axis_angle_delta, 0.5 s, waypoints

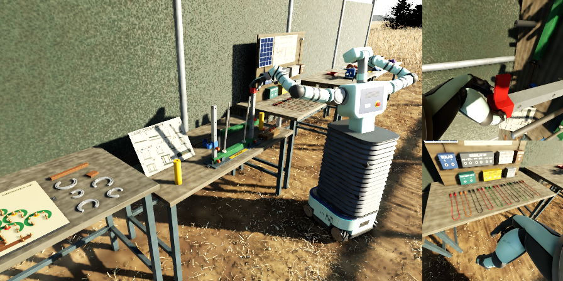R 371 -325 426, -3 62 -78, 88 -36 -32, 30, tips 13 10 105, 13 69 106, 5 36 62. L 414 651 439, -23 67 -70, -93 -36 -4, 30, tips 12 -16 104, 20 -59 105, 5 -59 105. Base. Camera -1211 1681 883, 84 -35 -41, -39 -92 -2

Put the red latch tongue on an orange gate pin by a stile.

right position: 0.0 0.0 0.0; rotation: -0.25 -0.97 0.07 0.1; gripper: 3.0; thumb: 0.0 0.0 0.0; index: 0.0 0.0 0.0; middle: 0.0 0.0 0.0
left position: -0.1 -0.1 -0.9; rotation: -0.94 0.35 0.00 4.6; gripper: 1.5; thumb: 0.2 -1.6 -0.3; index: -0.1 0.8 -0.2; middle: 0.0 0.7 -0.2
base: 0.0 0.0 0.0
